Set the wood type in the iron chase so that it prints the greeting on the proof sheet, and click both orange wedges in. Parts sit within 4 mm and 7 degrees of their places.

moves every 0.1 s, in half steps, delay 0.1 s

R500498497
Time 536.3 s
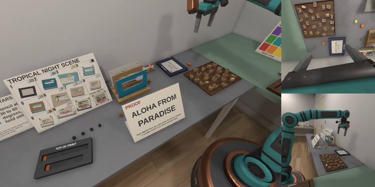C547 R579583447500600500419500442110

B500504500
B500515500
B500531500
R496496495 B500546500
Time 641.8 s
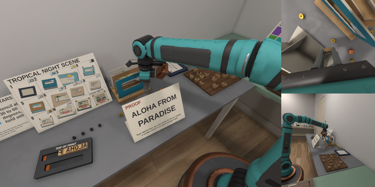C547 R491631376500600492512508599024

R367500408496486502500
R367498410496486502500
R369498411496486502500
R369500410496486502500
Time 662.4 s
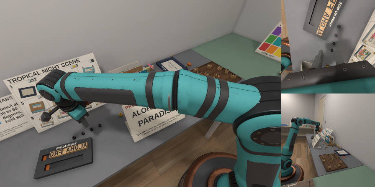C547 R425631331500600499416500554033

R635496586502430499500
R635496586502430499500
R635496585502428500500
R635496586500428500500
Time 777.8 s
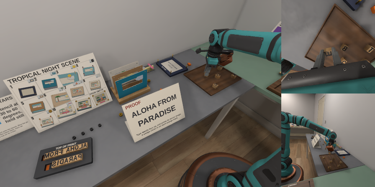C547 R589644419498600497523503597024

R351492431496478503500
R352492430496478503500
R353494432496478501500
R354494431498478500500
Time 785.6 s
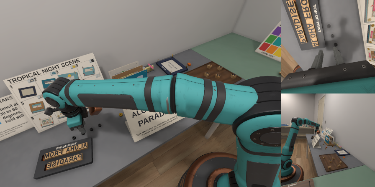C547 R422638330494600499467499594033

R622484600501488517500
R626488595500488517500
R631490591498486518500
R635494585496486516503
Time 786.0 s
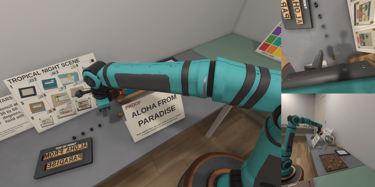C547 R443636349483598498460495591033

R639498580494484515500
R640502571493484512500
R641508568492480510500
R640514565492478510500
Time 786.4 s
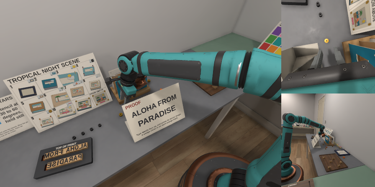C547 R467636363473596492451494587036

R635520571490472507500
R629524573490468506500
R617528579491462504500
R608532581491460504500
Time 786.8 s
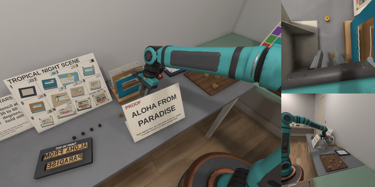C547 R491639376470594482438496579036

R597532582492458502500
R589534581490458500500
R578532575492458501500
R567532569492462500500
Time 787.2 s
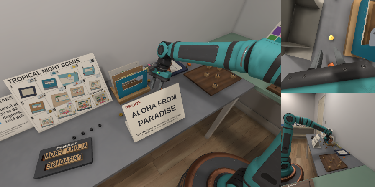C547 R509645390474592470421498561036

R552528558494468500500
R542522546496474498500
R524514527499482498500
hold
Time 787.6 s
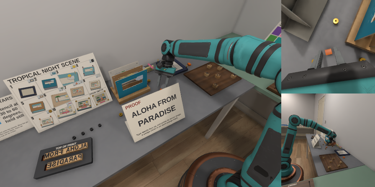C547 R520651401480590461410499543036

hold
hold
hold
hold
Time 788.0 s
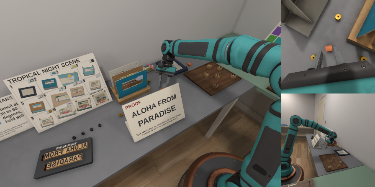C547 R521652403483590460408500540036

hold
hold
R499498498
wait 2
R497516495500504500500
R495532492500508500500
R495540489
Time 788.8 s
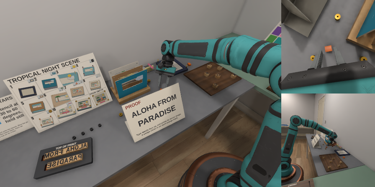C547 R521653403482590460409500541036

R496530491
R500516493
hold
hold
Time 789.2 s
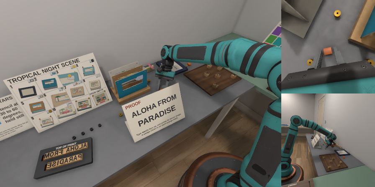C547 R520659401481590460410500543036

R502498499500500500464
hold
hold
hold
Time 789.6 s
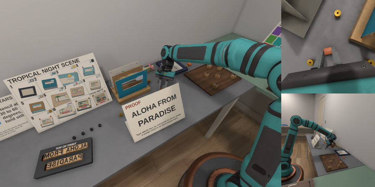C547 R520659401481590460410500543024

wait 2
R508470504504496499500
R521444512512488496500
R550428533528470491500
R579438551546452486500
R597460564564436486500
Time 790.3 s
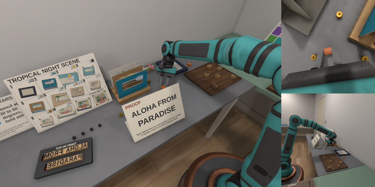C547 R523651404486593465407499537024

R598474564577424491500
R576488549585418499500
R545494529587416507500
R506498500583420518500
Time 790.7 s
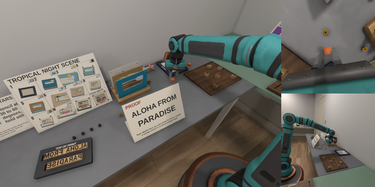C547 R539646415498600503400498494024

R475498479576424526500
R456500466561436531500
R450502464544450528500
R450504463531460525500
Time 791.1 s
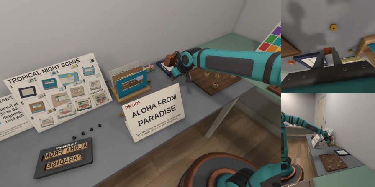C547 R538646413474587542414500448024

R451504464527464524500
R452504462527466525500
R454514464523468523500
R454526464519470521500
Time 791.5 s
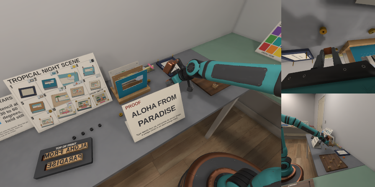C547 R529647407452573548429500430024

R454534467517472521500
R465534474514480518500
R479532484509488512500
R494526494
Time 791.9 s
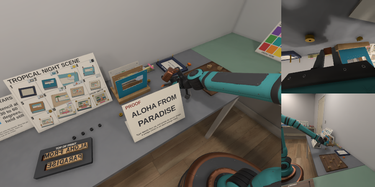C547 R521652402436561546442500419024

R499520496
R501512498
R501506498
hold
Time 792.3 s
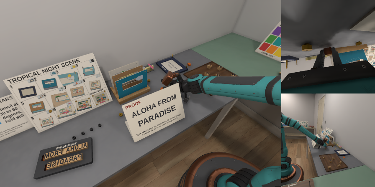C547 R520657401433559546443500418024

R500500500
hold
hold
hold
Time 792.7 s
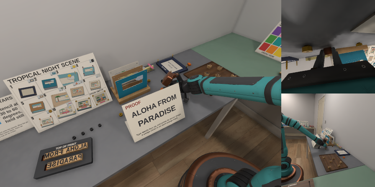C547 R520657401433559546443500418024

R501496498500500500512
hold
R501498498500500500503
R499498498496498493500
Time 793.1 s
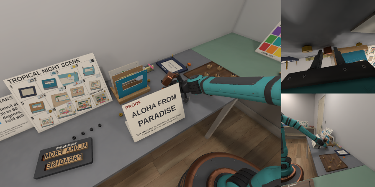C547 R520657401433559546443500418036

R498498499489498485500
R494494502482498474500
R494496502478500469500
R497496503477500467500
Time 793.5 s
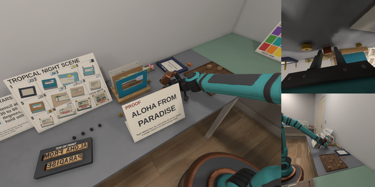C547 R519657401438566542444500417038

R499498503478502465500
R499496503477500466500
R497494503476500464500
R499496503478500466500
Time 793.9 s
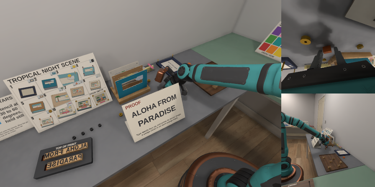C547 R518657402453583531444500417038

R498496501485502474500
R500496500492500488462
hold
hold
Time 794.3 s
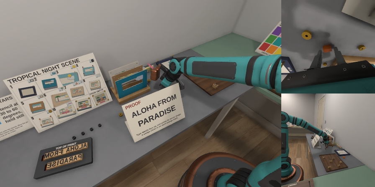C547 R518657402468592522443500418036

R501498497500500500500
hold
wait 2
R501474493497494499500
R500450487494488496500
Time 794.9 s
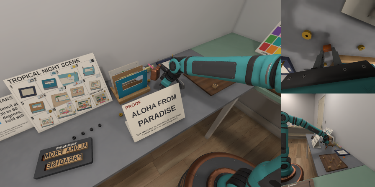C547 R518657402468592522444500417024

R496424478492482493500
R489416470490482491500
R476414463487482490500
R462418453487486490500
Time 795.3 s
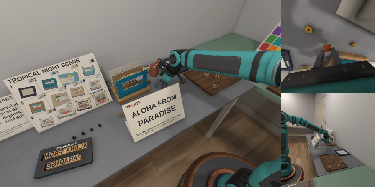C547 R517646399469594515451498413024

R443430444488492492500
R426444435491498493500
R409460428492502494500
R397474422492506495500
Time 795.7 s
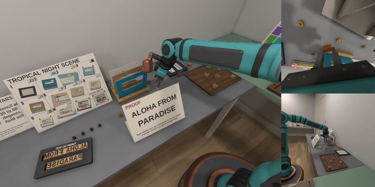C547 R508633390474596507456495410024

R387484416494508496500
R381492411495508498500
R375498409496506502500
R372504407
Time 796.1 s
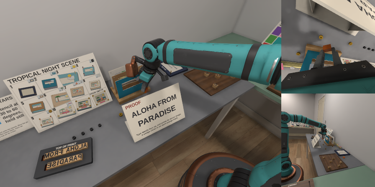C547 R489630376478597504452493412024

R371510407497500503500
R371512405497496503500
R373514404496492506500
R374514403497486508500
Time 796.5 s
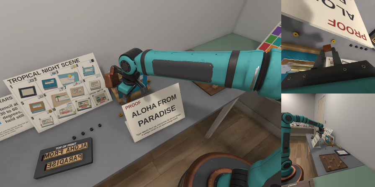C547 R466631359477597503452492413024

R376516403497482508500
R378518405499478509500
R379520405499476509500
R382518406499472509500
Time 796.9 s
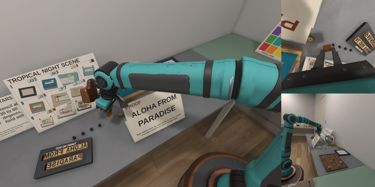C547 R444635342474597500461489409024

R383518405496470509500
R385520407496468511500
R387520409496468511500
R389520410497466510500
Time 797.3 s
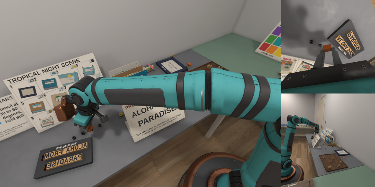C547 R422638325470595494478487403024

R393518414497466510500
R396518416498466510500
R403516422495468510500
R407516424497470510500
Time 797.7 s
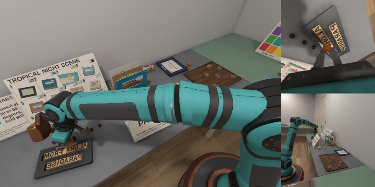C547 R403642310467593486499485401024

R415516432496472509500
R424514437496476507500
R438510449496480505500
R451506458496484505500
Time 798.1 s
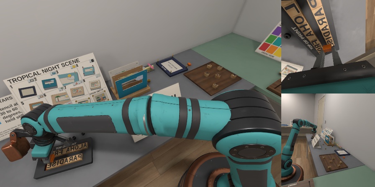C547 R387646297466592479517484403024

R471502474
hold
hold
hold
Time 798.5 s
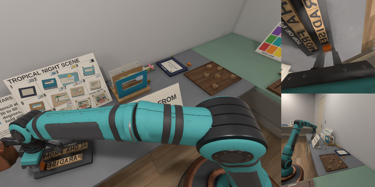C547 R380647291466591475524483404024

hold
R503496499500498500500
hold
R502502501
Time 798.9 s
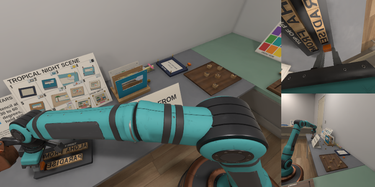C547 R380647291466591475524482405024

R502514501
R502524501
R504524500
R504516502
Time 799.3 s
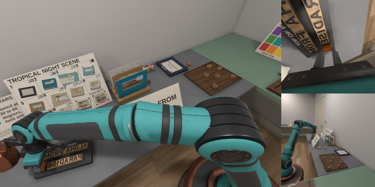C547 R380650291466591475525482405024

R504508506
R502504505505500502500
R501504503514500504500
R502506495522500505500
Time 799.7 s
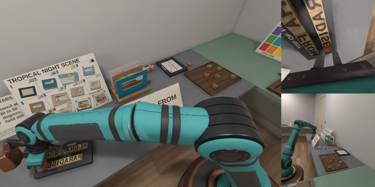C547 R380652292466591476525484404024

R503508493525500507500
R505506493524500506500
R505502493
hold
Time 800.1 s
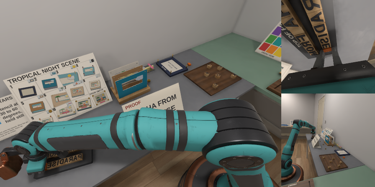C547 R380654292462592489525499403024

hold
R503506497
R503512497
R502518496
